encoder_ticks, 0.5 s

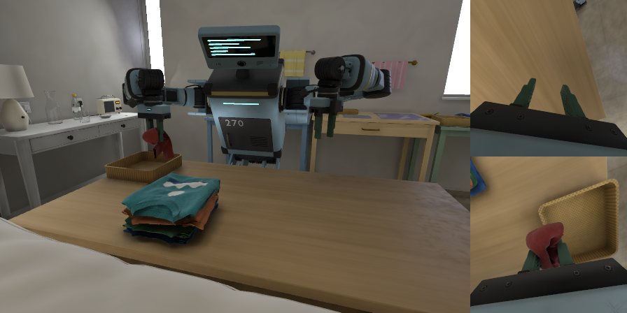R joints 129 40 -82 94 95 -101 61, 554 -216 156, 0 0 -100, -11 -99 0, 28. L joints 154 68 -106 111 105 -98 92, 461 369 185, 0 0 -100, -77 64 0, 50. Torso joints 299. Base. Camera 1383 343 354, -92 -28 -27, -29 96 0
3518,2503,1114,3114,3126,897,2739,28,3801,2822,848,3305,3239,934,3094,50,299,0,0,2048

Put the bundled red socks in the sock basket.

3508,2571,1100,3093,3111,912,2626,28,3800,2822,847,3305,3239,934,3094,50,300,0,0,2048
